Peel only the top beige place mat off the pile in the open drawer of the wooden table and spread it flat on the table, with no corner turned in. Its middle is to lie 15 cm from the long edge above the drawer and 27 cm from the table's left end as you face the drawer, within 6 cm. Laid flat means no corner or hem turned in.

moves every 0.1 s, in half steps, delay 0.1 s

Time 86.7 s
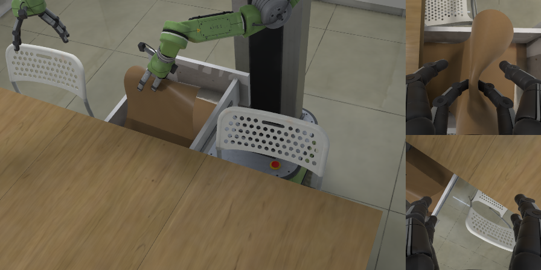C548 R355718550502599485401500486126t518426647i518574647m482574647r482426647e421676593 L433767549458588522546500589080t518549647i518452647m482491647r482508646e532715564

L498486493
hold
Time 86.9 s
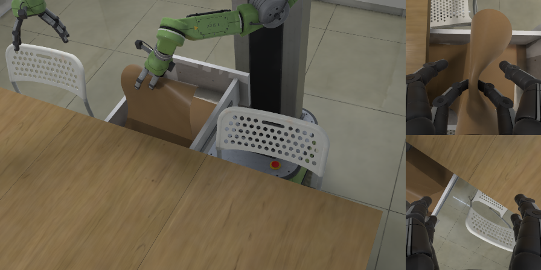C548 R355718550502599485401500486126t518426647i518574647m482574647r482426647e421676593 L432764548458588522546500589080t518549647i518452647m482491647r482508646e530714563

hold
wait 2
L500478494501494502500
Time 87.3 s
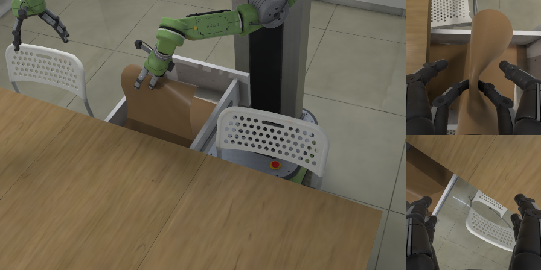C548 R356718550502599485401500486126t518426647i518574647m482574647r482426647e421676593 L432764547459588522546500589080t518549647i518452647m482491647r482508646e530714562

L496454484501488502500
L492426473501484502500
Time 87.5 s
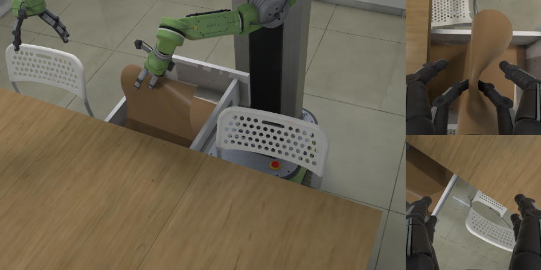C548 R355718550502599485401500486126t518426647i518574647m482574647r482426647e421676593 L431762547458588521545500590080t518549647i518452647m482491647r482508646e530713562

L490406467501480504500
L487392460501476504500
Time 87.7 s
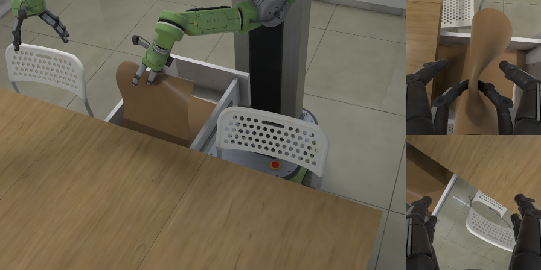C548 R355718550502599485401500486126t518426647i518574647m482574647r482426647e421676593 L430752543455587518537500593080t518549647i518452647m482491647r482508646e528710561

L487384453501474504500e476468480
L490384448500474506500e471466476
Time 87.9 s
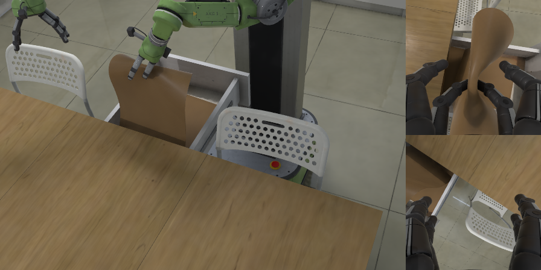C548 R355718550502599485401500486126t518426647i518574647m482574647r482426647e421676593 L428743539452586515530500595080t518549647i518452647m482491647r482508646e527708560

L495390439502472507500e470464472
Re498502500 L500398426501468504500e475458469
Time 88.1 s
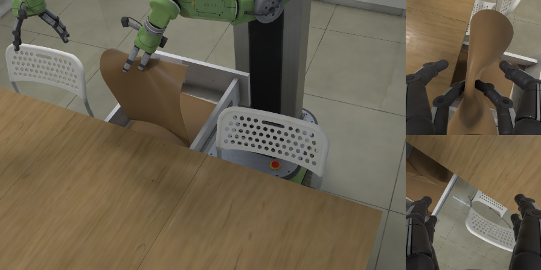C548 R355718550502599485401500486126t518426647i518574647m482574647r482426647e421676593 L427728532448585510518500598080t518549647i518452647m482491647r482508646e523703556

L507406415501468504500
L514420404499468504500
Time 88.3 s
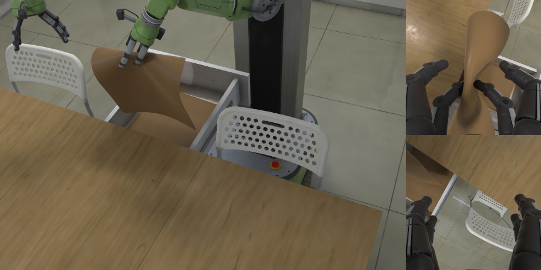C548 R355718550502599485401500486126t518426647i518574647m482574647r482426647e421676593 L426719525446584505509500600080t518549647i518452647m482491647r482508646e522700554

L520432396499466504500
L525444391499466504500
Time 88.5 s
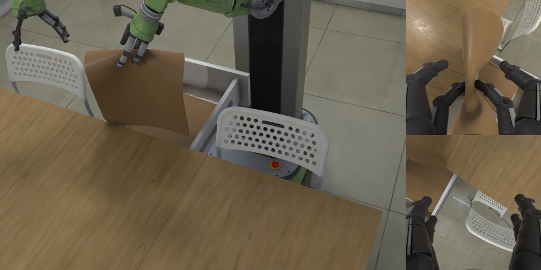C548 R355718550502599485401500486126t518426647i518574647m482574647r482426647e421677593 L427711515445583499497499600080t518549647i518452647m482491647r482508646e520696550

L532454388499466504500
L544460389497466503500
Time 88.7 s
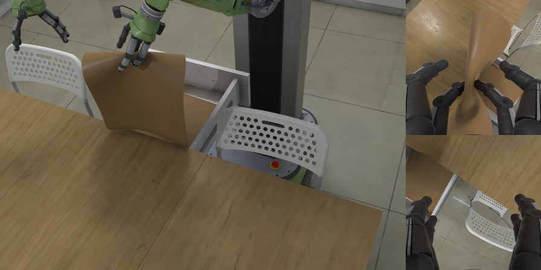C548 R355718550502599485401500486126t518426647i518574647m482574647r482426647e421677593 L430704502444583492484499599080t518549647i518452647m482491647r482508646e519692545

L553466394498468501500
L565472397498468501500
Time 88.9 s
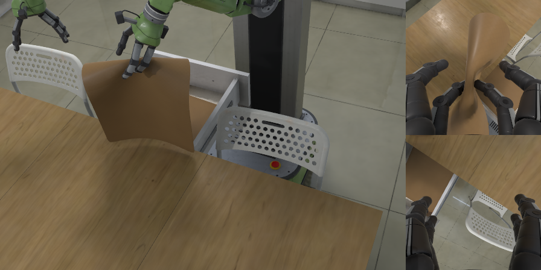C548 R355718550502599485401500486126t518426647i518574647m482574647r482426647e421677593 L435699486445582483469499595080t518549647i518452647m482491647r482508646e520688539

L576476402498470501500
L585484408498472500500e523496465
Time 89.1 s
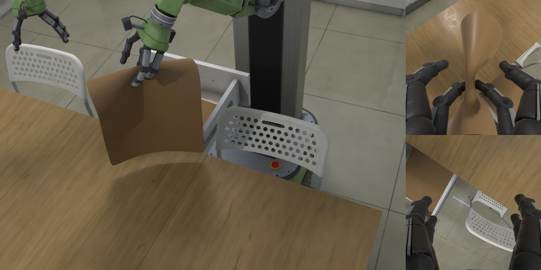C548 R355718550502599485401500486126t518426647i518574647m482574647r482426647e421677593 L442697475447582476458499591080t518549647i518452647m482491647r482508646e523686535

L590486411500472500500e525498465
L597492417500474498500
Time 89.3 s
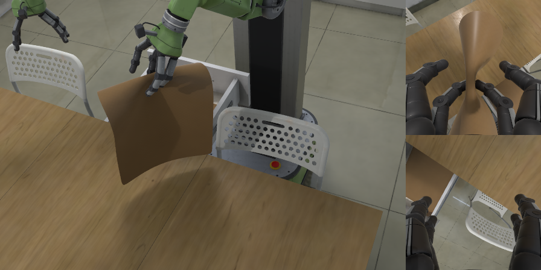C548 R355718550502599485401500486126t518426647i518574647m482574647r482426647e421677593 L449695467449582472451499587080t518549647i518452647m482491647r482508646e524686533

L602494422500474498500
L604496429500476498500
